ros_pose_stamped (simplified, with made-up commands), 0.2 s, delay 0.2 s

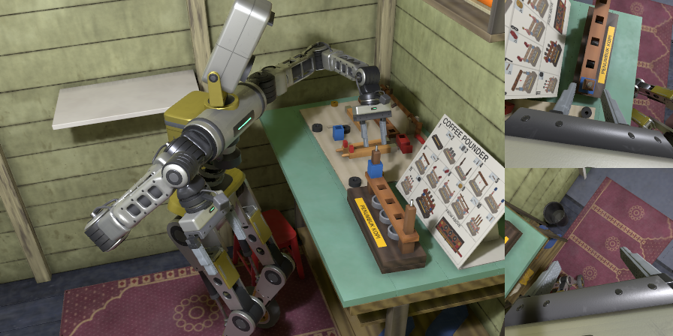R 336 -471 362, 42 0 -91, 0 -100 0, 110. L 423 269 233, 28 -37 -89, -80 -61 0, 47. Base. Camera 854 -1163 1162, -44 70 -57, 87 49 -7
right_pose: {position: {x: 0.3363, y: -0.4709, z: 0.3618}, orientation: {x: 0.977, y: -0.001, z: 0.215, w: 0.002}}
right_gripper: {position: 0.1100}
left_pose: {position: {x: 0.4227, y: 0.2686, z: 0.2328}, orientation: {x: 0.870, y: -0.432, z: 0.214, w: 0.105}}
left_gripper: {position: 0.0470}
base: {forward: 0.0000, left: 0.0000, turn_left: 0.000}

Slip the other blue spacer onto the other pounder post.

right_pose: {position: {x: 0.3362, y: -0.4707, z: 0.3620}, orientation: {x: 0.977, y: -0.001, z: 0.214, w: 0.003}}
left_pose: {position: {x: 0.3644, y: 0.3433, z: 0.2144}, orientation: {x: 0.886, y: -0.448, z: 0.107, w: 0.052}}
left_gripper: {position: 0.0560}
